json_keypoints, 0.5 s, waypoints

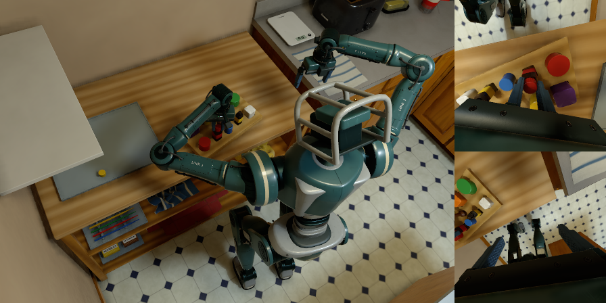R 386 -123 291, 1 0 -100, 0 -100 0, 110. L 380 240 106, 1 0 -100, 17 99 0, 25. Base. Camera -404 555 1299, 47 -23 -85, -29 -95 10
{"right": {"points": [385.6, -122.8, 411.4, 386.5, -58.2, 291.2, 386.5, -188.2, 291.7]}, "left": {"points": [379.7, 240.6, 226.0, 384.3, 262.5, 106.0, 376.5, 217.8, 106.1]}, "base": [0.0, 0.0, 0.000]}

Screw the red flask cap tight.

{"right": {"points": [385.6, -122.8, 411.3, 386.4, -58.3, 291.1, 386.5, -188.3, 291.6]}, "left": {"points": [379.7, 241.3, 233.1, 381.6, 250.3, 113.0, 379.6, 230.0, 113.2]}, "base": [0.1, 0.0, 0.000]}
